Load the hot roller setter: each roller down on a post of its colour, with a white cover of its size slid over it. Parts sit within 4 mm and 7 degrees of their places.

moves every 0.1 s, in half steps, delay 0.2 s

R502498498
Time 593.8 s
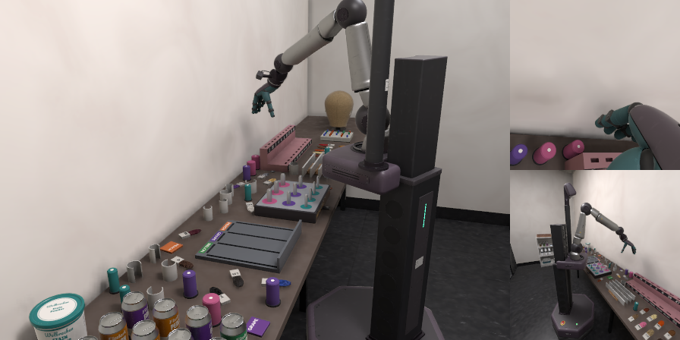C519 R506586683500600500437500577096t515488623i521606624m504606625r487607622l472604602e579493606

hold
Ri501500500r500489501l500498501
Ri502500500m501500500r500458494l502476507
Ri502500500m502500500r502437467l506446496
Rm502500500r503449447l507439468
Rr502477457l505461455
Rl501488464
Rr500500496l500500486
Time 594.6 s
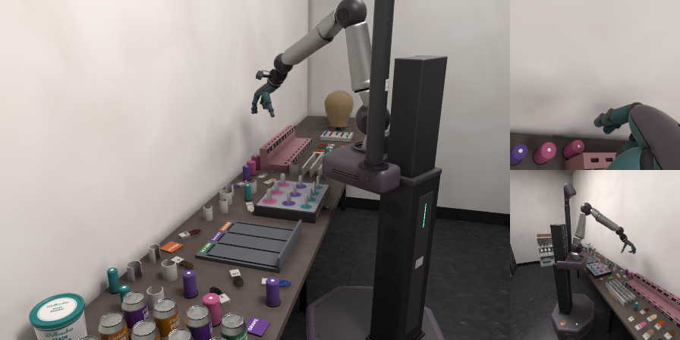C519 R506586683500600500437500577096t515488623i523605624m506606625r489543591l477550598e579493606

Rr500500498l501500497
R504500501r500500498l501500498
R504506501500502500500r500500498
R503514503498508498500r500500498e492504510
R501526504499512496500r500500498l500501499e486506517
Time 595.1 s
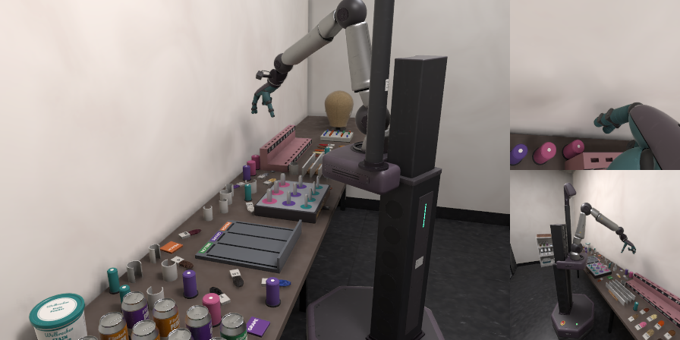C519 R506587683500600500437500577096t515488623i523606624m506606625r490540569l479538562e579493606

R498536508499518496500e480508524
R496544511499520496500r500500498l500501499e477512532
R493548513501522496500r500501499e476514536
R489548514502522498500e475516540
R487544514502522502500e477516538
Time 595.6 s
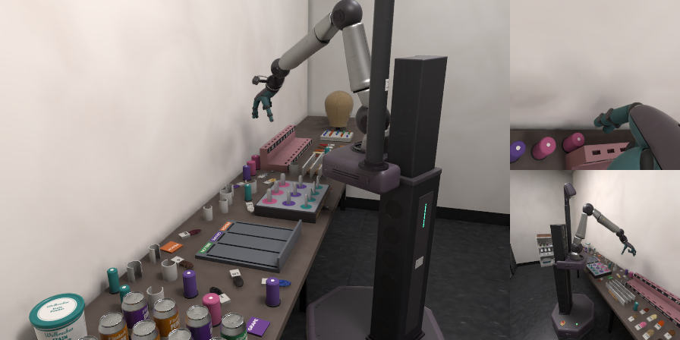C519 R506593684503600499444502583096t515488623i523606624m506606625r490540567l479539560e576494609

R485538513503520505500e480514537
R486532509503516507500e485512532
R489522506503512505500e489510524
R493514503
hold
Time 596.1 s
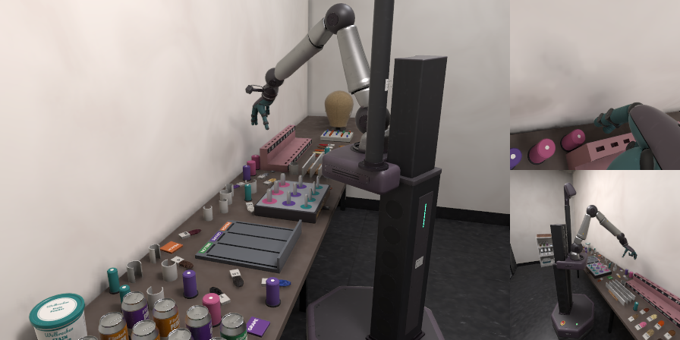C519 R503601687501600500456501590096t515488623i523606624m506606625r490540566l479539560e572496616

hold
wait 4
R504498501
R506498499
hold
hold
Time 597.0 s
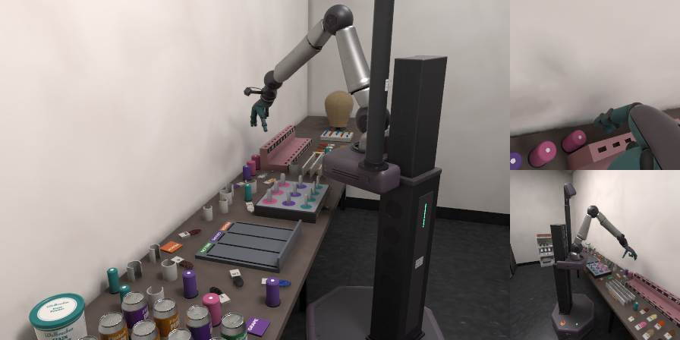C519 R502602687500600500458500591096t515488623i523606624m506606625r490540566l479539560e571497618

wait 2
R502502500
R502514500e500516502
R502532500e500534502
R502552498e498550502
R502564498e496558501
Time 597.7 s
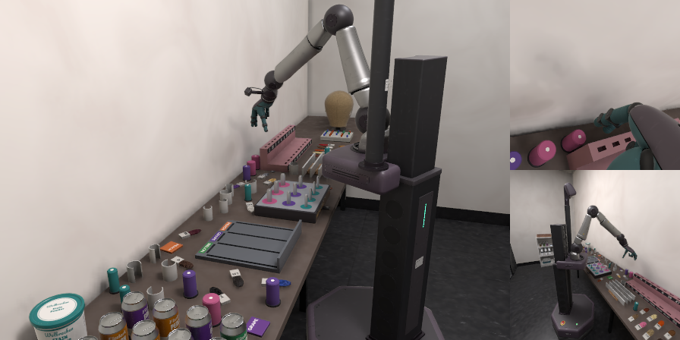C519 R502603687500600500458500591096t515488623i523606624m506606625r490540566l479539560e571497618

R502564498e496560501
R502564500e496560501
R502558500e498560502
R502556500e500558500
R502548498e506556499
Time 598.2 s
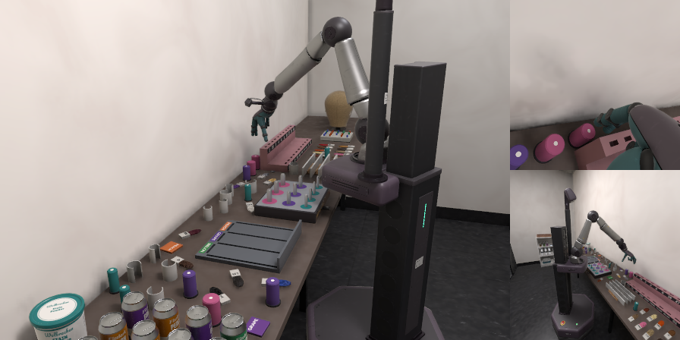C519 R502614687500600500458500591096t515488623i523606624m506606625r490540566l479539560e570508618

R502532498e509544498
Re509526498
hold
hold
hold
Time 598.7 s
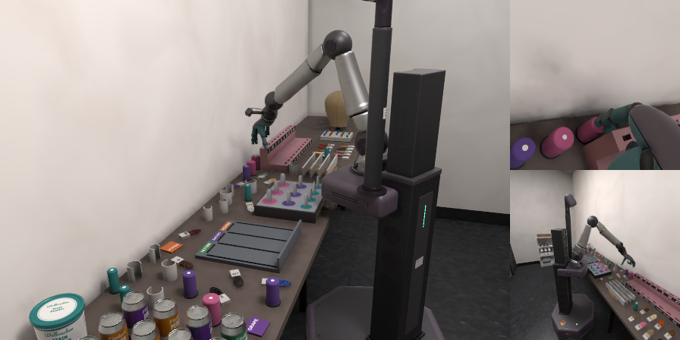C519 R502623687500600500458500591096t515488623i523606624m506606625r490540566l479539560e571518618

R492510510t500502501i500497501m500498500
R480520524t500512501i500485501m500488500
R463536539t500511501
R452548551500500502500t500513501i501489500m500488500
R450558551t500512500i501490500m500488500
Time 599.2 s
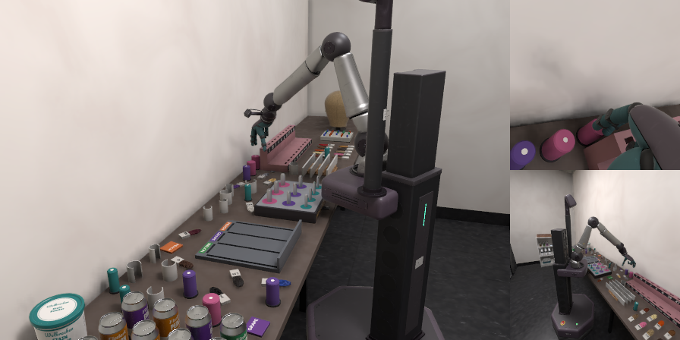C519 R501625689500600500458500591088t515495624i523595626m506599625r490540566l479539560e570519619

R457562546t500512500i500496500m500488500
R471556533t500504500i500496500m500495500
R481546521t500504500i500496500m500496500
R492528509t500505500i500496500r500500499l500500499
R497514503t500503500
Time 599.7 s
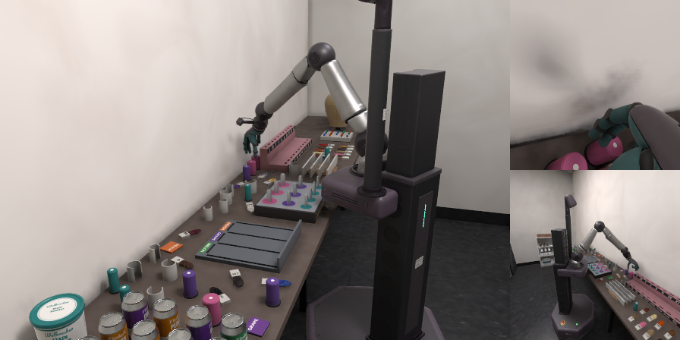C519 R492636698500600500458500591061t515509625i524585626m506584625r490540566l479539560e559527628

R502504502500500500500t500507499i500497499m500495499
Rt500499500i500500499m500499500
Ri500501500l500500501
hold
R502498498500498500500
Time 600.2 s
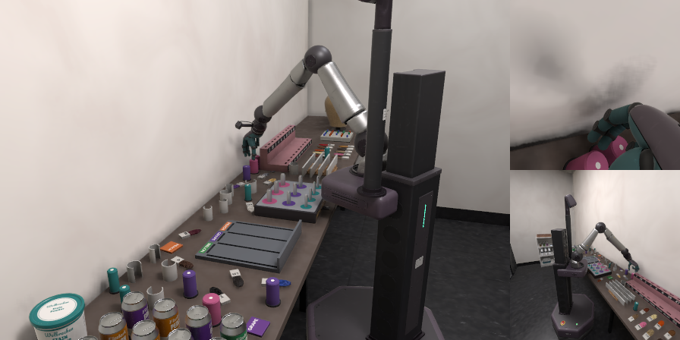C519 R491638698500600500458500591051t515514624i524580625m506580625r490540566l478539559e556530630

R504498501500492500500l501500500
R505500503500484500500
R507500508500472500500
R506500510500462502500
R507500514500454502500
R509500516500450502500
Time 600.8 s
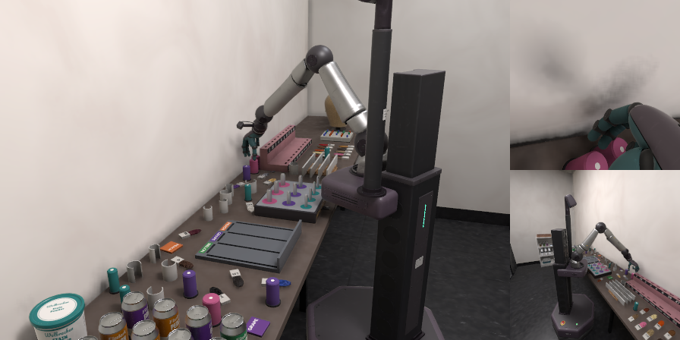C519 R491638699500600500452500587055t515512625i524582625m506581625r490540566l479539560e558530632

R509498516500448500500
R509498516500448500500
R509496514500448502500
R509496516500448502500
R509496514500450502500
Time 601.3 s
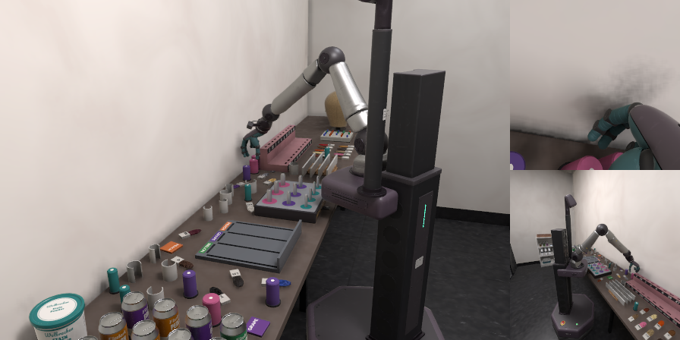C519 R492639702501600500426501567055t515512625i524582625m506581625r490540566l479539560e573532647

R507496514500454502500
R506496510500462502500
R505496507500472502500
hold
R502498502
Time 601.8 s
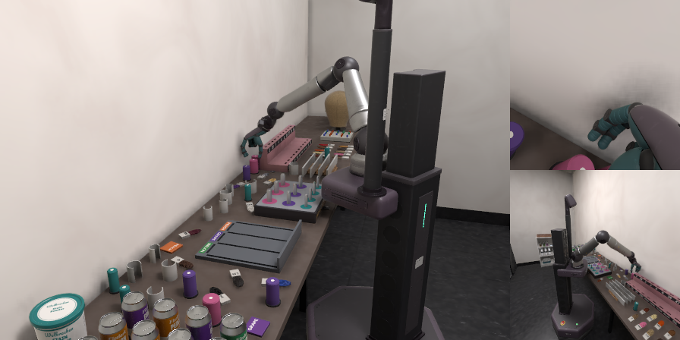C519 R494638705500600500409500541055t515512625i524582625m506581625r490540566l479539560e590543663

hold
hold
hold
hold
hold
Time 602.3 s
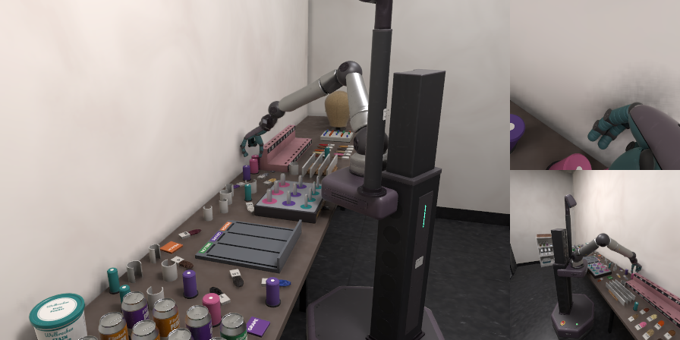C519 R494638705500600500406500534055t515512625i524582625m506581625r490540566l479539560e593547666

hold
R500498498
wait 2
R499518496
R499536496500498498500t500505500i500495500m500495500
R499550496
R499548496i500495500m500495500
R500534498t500504500i500495500m500495500
Rt500504500i500495500m500495500
Rt500504500i500495500m500495500
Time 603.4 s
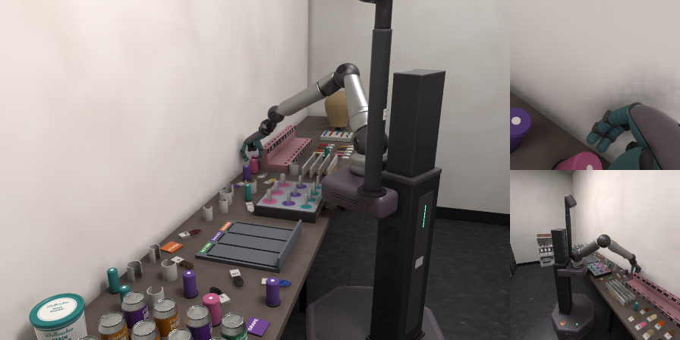C519 R493644705501600500406501534046t515516625i524577625m506576625r490540566l479539560e591549667

Rt500505500i500495500m500495500
Rt500501500i500495500m500498500
Rt500499500i500495500m501500500
R502500498t500502500i500499500m500499500
Rt500509499i500498500m500496499l500500499
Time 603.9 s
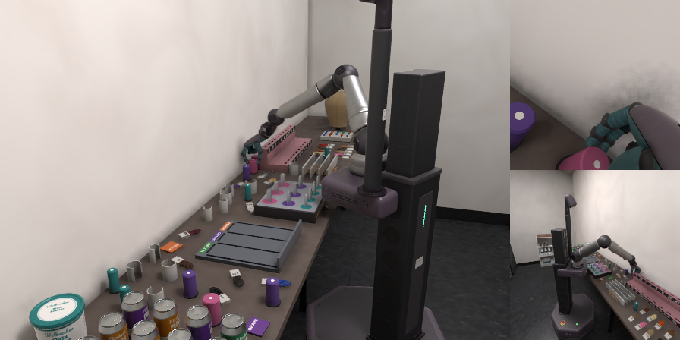C519 R493647705501600500406501534036t515520625i524570626m506571626r490540566l479539560e590550668

Rt501514497i499497499m500494498r500500497l500500497
Rt501511498m500495498
R500496498t501511498i499495499m500494498r500500497
R500480498r500500497l501501498
R500460498t500510498l501501498
